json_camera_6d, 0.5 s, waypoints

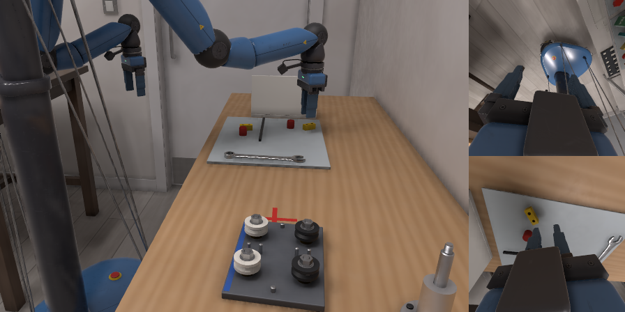R 226 -135 1232, -1 92 38, 23 37 -90, 28. L -359 -240 1461, 0 92 38, 58 31 -75, 94. Base. Camera 427, 0 -92 -38
{"right": {"position": [0.226, -0.135, 1.232], "rotation": [0.972, -0.083, 0.219, 0.234, 0.372, -0.898], "gripper": 0.028}, "left": {"position": [-0.359, -0.240, 1.461], "rotation": [0.814, -0.224, 0.536, 0.581, 0.313, -0.751], "gripper": 0.094}, "base": [0.000, 0.000, 0.000]}

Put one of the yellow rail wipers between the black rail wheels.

{"right": {"position": [0.239, -0.129, 1.276], "rotation": [0.900, -0.173, 0.400, 0.436, 0.347, -0.830], "gripper": 0.028}, "left": {"position": [-0.360, -0.240, 1.461], "rotation": [0.814, -0.224, 0.536, 0.581, 0.313, -0.751], "gripper": 0.094}, "base": [0.000, 0.000, 0.000]}
